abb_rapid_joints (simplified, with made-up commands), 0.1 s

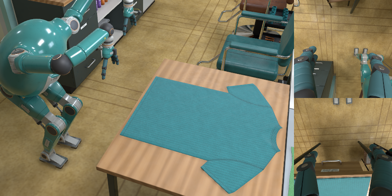R joints 138 47 -74 93 108 -98 -12, 498 -17 211, 0 0 -100, 0 100 0, 126, tips 0 -75 146, 12 74 147, -12 74 147. L joints 56 123 -10 106 -59 93 -66, 423 418 229, 0 0 -100, 0 -100 0, 126, tips 0 75 145, 12 -74 147, -12 -74 147. Torso joints 269. Base. Camera 1200 -1292 1211, -27 72 -64, 93 36 1
T_ROB_R: MoveAbsJ [137.7,47.3,-73.9,92.7,107.9,-98.3,-12.1], v10, fine, tool0;
T_ROB_R: g_MoveTo 126.1;
T_ROB_R: Set_thumb [0.0,-74.9,145.6];
T_ROB_R: Set_index [11.5,73.6,146.7];
T_ROB_R: Set_middle [-11.5,73.6,146.7];
T_ROB_L: MoveAbsJ [56.4,122.9,-9.8,106.5,-58.8,93.1,-65.6], v10, fine, tool0;
T_ROB_L: g_MoveTo 126.1;
T_ROB_L: Set_thumb [0.0,75.1,145.5];
T_ROB_L: Set_index [11.5,-74.1,146.5];
T_ROB_L: Set_middle [-11.5,-74.1,146.5];
Set_torso [268.9];
Set_base [0.0,0.0,0.0];

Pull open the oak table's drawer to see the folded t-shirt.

T_ROB_R: MoveAbsJ [136.6,49.9,-73.5,96.4,106.0,-95.1,-9.0], v150, fine, tool0;
T_ROB_R: g_MoveTo 123.4;
T_ROB_R: Set_thumb [0.0,-68.9,145.6];
T_ROB_R: Set_index [11.5,67.6,146.8];
T_ROB_R: Set_middle [-11.5,67.6,146.8];
T_ROB_L: MoveAbsJ [56.2,122.9,-9.5,106.5,-58.8,93.2,-65.4], v20, fine, tool0;
Set_base [-0.1,0.1,0.0];
